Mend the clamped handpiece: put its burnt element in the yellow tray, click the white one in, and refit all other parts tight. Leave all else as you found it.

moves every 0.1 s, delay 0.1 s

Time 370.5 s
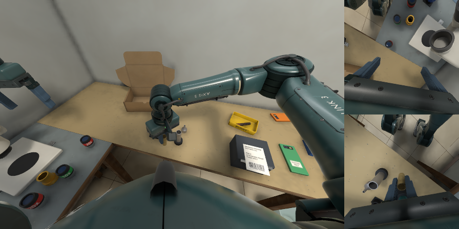C546 R493601314500600500418500442019e567534315 L390562318500600500400500495110e374507244 E497546

R501447500500497500500
R500447501500497500500
R499447502500497500500e500472494
R498449504500497500500e497473494
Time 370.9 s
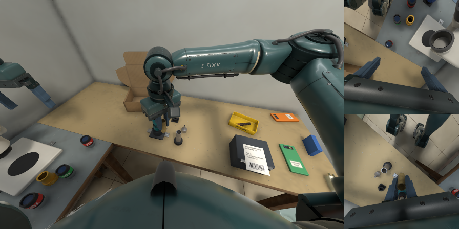C546 R493578314499600500421500439019e569523313 L390562318500600500400500495110e374507244 E497546

R496452510500497499500e493478495
R489464523500496499500e485486497
R482480536500497500500
R481495540500497500500
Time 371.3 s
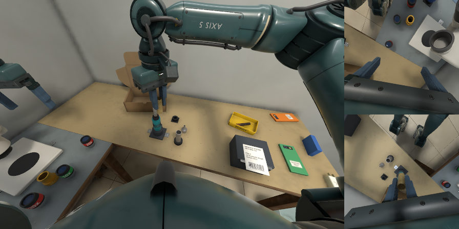C546 R490560321500600500425500434019e565514311 L390563318500600500400500495110e374507244 E497546

R483504536
R489513523501498500500
R496518509
R500513503
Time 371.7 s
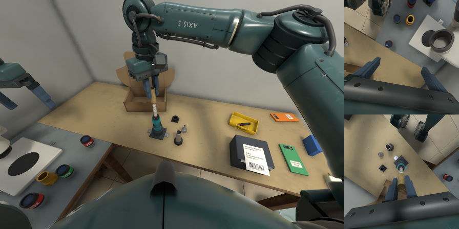C546 R483562333500600499427500432019e555516312 L390563318500600500400500495110e374507244 E497546

hold
hold
hold
R499503500
R499507500
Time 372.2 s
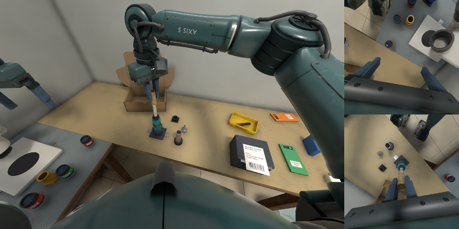C546 R483564334500600500427500432019e555517312 L390562318500600500400500495110e374507244 E497546

R499511500
R500515500
R500521500
R500526499
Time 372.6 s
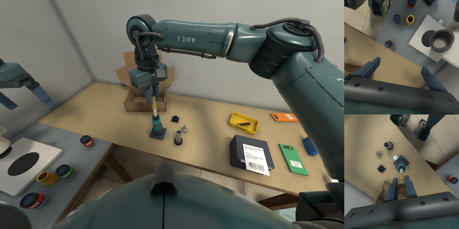C546 R483570334500600500427500432019e555520313 L390562318500600500400500495110e374507244 E497546

R500525500
R500521500
R500514500
R500509500
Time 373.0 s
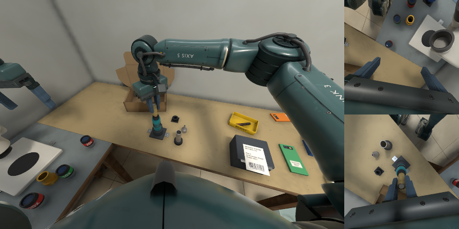C546 R483580334500600500427500432019e556525314 L390562318500600500400500495110e374507244 E497546

hold
hold
hold
R500501500500500500511
hold
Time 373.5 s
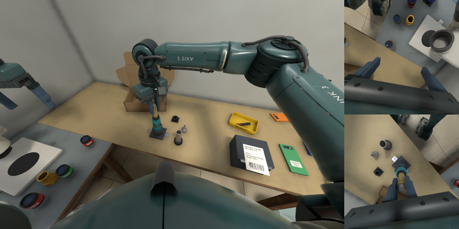C546 R483581334500600500427500432019e556526314 L390562318500600500400500495110e374507244 E497546

hold
hold
R500495500
R500486500500501500500
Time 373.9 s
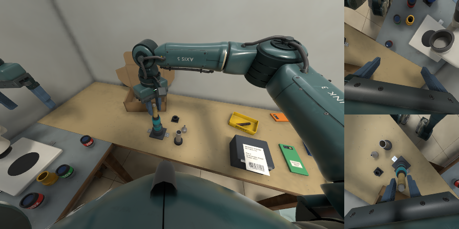C546 R483581334500600500427500432030e556526314 L390562318500600500400500495110e374507244 E497546

R501472500500502500507
R502459499500503500500e500477495
R507463497500503500500e506478495
R515480492500503500500
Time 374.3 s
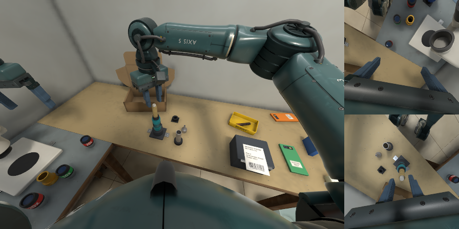C546 R484568334500600500424500435037e556520313 L390562318500600500400500495110e374507244 E497546

R523504489500504500500
R529525486499504500500
R532538484499504500500
R533541484500503500500
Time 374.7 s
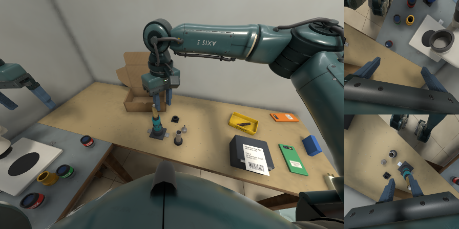C546 R495573328500600500421500439037e566520313 L390563318500600500400500495110e374507244 E497546

R530542485500503500500
R526545486500503500500
R519540490500503500500
R509531495e507512499
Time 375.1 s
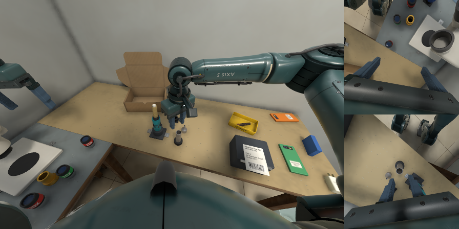C546 R507592322500600500418500443037e580528312 L390563318500600500400500495110e374507244 E497546

R502519499
R500508500
hold
hold
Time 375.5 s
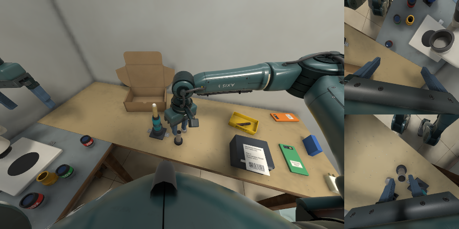C546 R508598322500600500418500443037e582532311 L390562318500600500400500495110e374507244 E497546

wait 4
R500507500
R500515500
R499526500
R499532500
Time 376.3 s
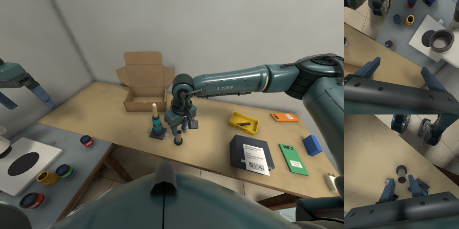C546 R508601322500600500418500443037e582534312 L390562318500600500400500495110e374507244 E497546

R499528500
R500520500
R500511500500500500500
R500505499
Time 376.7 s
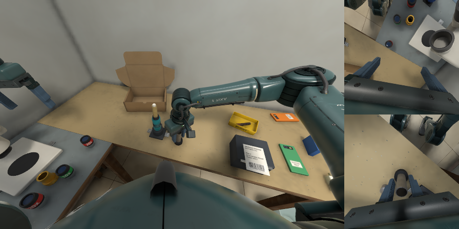C546 R508613322500600500418500443037e580540312 L390562318500600500400500495110e374507244 E497546

R500501500
hold
R500500500500500500463
hold
hold
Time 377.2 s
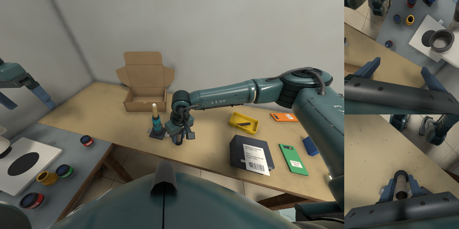C546 R508614322500600500418500443036e580541312 L390562318500600500400500495110e374507244 E497546

hold
hold
hold
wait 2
R500491500
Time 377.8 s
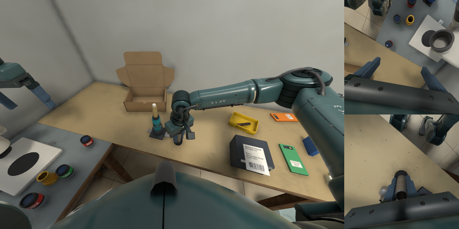C546 R508614322500600500418500443023e580541312 L390562318500600500400500495110e374507244 E497546

R500480501
R500465501500499500500
R500454500500498500500
R500448500500497500500e502472497
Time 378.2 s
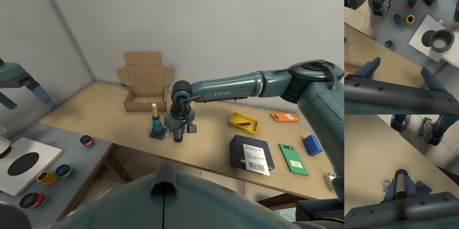C546 R508603322500600500418500443023e581536312 L390562318500600500400500495110e374507244 E497546

R500446501500497500500e501470496
R499446502500497500500
R496447503499497500500
R485451507499496499500
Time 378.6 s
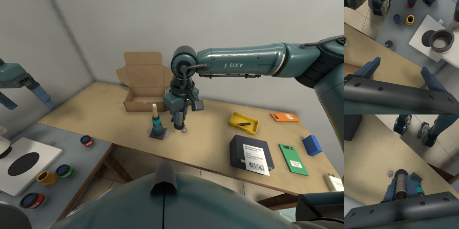C546 R508579322499600500421500439023e582524310 L390563318500600500400500495110e374507244 E497546

R474458512500496499500
R464469518500497500500
R459478521500497500500
R461487520501497500500
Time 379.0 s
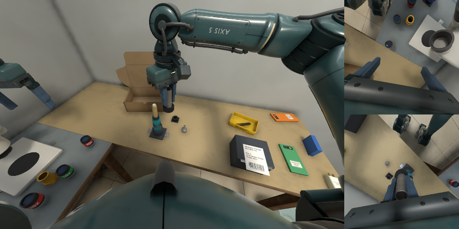C546 R495563328500600499424499435023e571516311 L390563318500600500400500495110e374507244 E497546

R467494516501497501500
R480505510501498501500
R492514505
R498511502e500501500
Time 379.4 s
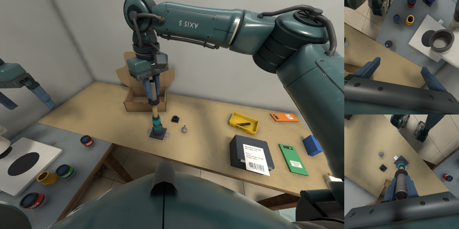C546 R484562334500600500427500432023e555516312 L390563318500600500400500495110e374507244 E497546

R500504500
hold
hold
R500505500
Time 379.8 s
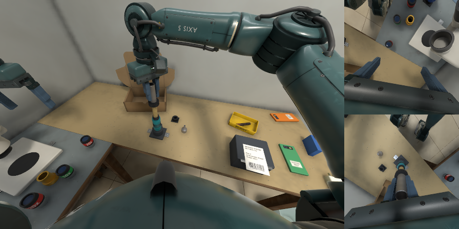C546 R483564334500600500427500432023e555516312 L390562318500600500400500495110e374507244 E497546

R500509500
R500511500
R500510500
R500508500
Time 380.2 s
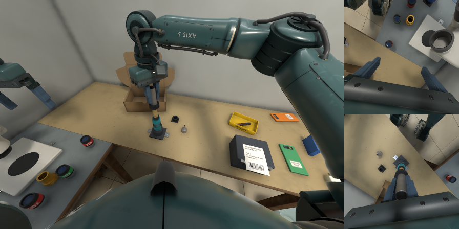C546 R483567334500600500427500432023e555518312 L390562318500600500400500495110e374507244 E497546

R500505500
R500503500
hold
hold
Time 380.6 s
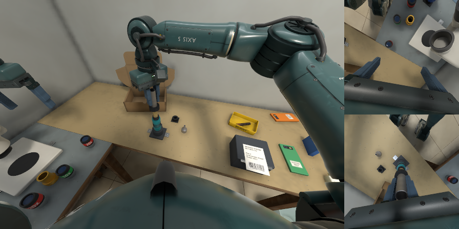C546 R483569334500600500427500432023e555519313 L390562318500600500400500495110e374507244 E497546

hold
R500506500
R500514500
R501521500
R500522500
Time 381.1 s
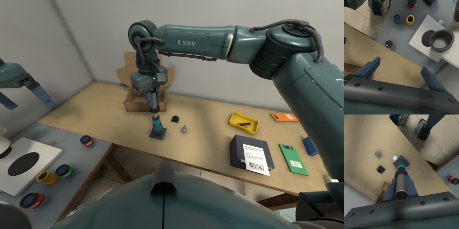C546 R483572334500600500427500432023e556521313 L390562318500600500400500495110e374507244 E497546

R500520500
R500515500
R500511499
R500507500
